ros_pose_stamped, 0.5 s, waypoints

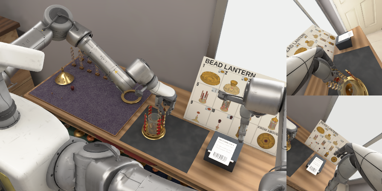R 474 -500 322, -1 0 -100, 100 0 -1, 104, tips 9 -10 133, 25 112 135, 6 113 135, -11 113 131. L 581 -193 121, 1 -3 -100, -45 89 -3, 0, tips 17 -42 134, 18 -58 135, 7 -49 68, -11 -47 60. Base. Camera -176 -509 939, 65 37 -67, 50 -86 2
right_pose: {position: {x: 0.4741, y: -0.4997, z: 0.3217}, orientation: {x: -0.708, y: -0.706, z: 0.002, w: 0.002}}
right_gripper: {position: 0.1037}
right_thumb: {thumb_x: 0.0088, thumb_y: -0.0100, thumb_z: 0.1331}
right_index: {index_x: 0.0248, index_y: 0.1123, index_z: 0.1349}
right_middle: {middle_x: 0.0065, middle_y: 0.1127, middle_z: 0.1353}
right_ring: {ring_x: -0.0114, ring_y: 0.1131, ring_z: 0.1313}
left_pose: {position: {x: 0.5811, y: -0.1931, z: 0.1208}, orientation: {x: -0.230, y: 0.973, z: -0.016, w: 0.003}}
left_gripper: {position: 0.0000}
left_thumb: {thumb_x: 0.0171, thumb_y: -0.0416, thumb_z: 0.1337}
left_index: {index_x: 0.0178, index_y: -0.0575, index_z: 0.1349}
left_middle: {middle_x: 0.0073, middle_y: -0.0488, middle_z: 0.0675}
left_ring: {ring_x: -0.0107, ring_y: -0.0469, ring_z: 0.0604}
base: {forward: 0.0000, left: 0.0000, turn_left: 0.000}

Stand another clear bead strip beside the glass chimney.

right_thumb: {thumb_x: 0.0088, thumb_y: -0.0099, thumb_z: 0.1331}
right_index: {index_x: 0.0249, index_y: 0.1122, index_z: 0.1349}
right_middle: {middle_x: 0.0065, middle_y: 0.1127, middle_z: 0.1354}
right_ring: {ring_x: -0.0114, ring_y: 0.1130, ring_z: 0.1314}
left_pose: {position: {x: 0.5807, y: -0.1926, z: 0.1097}, orientation: {x: -0.230, y: 0.973, z: -0.016, w: 0.003}}
left_thumb: {thumb_x: 0.0171, thumb_y: -0.0656, thumb_z: 0.1237}
left_index: {index_x: 0.0225, index_y: -0.0345, index_z: 0.1234}
left_middle: {middle_x: 0.0072, middle_y: -0.0487, middle_z: 0.0673}
left_ring: {ring_x: -0.0106, ring_y: -0.0469, ring_z: 0.0604}
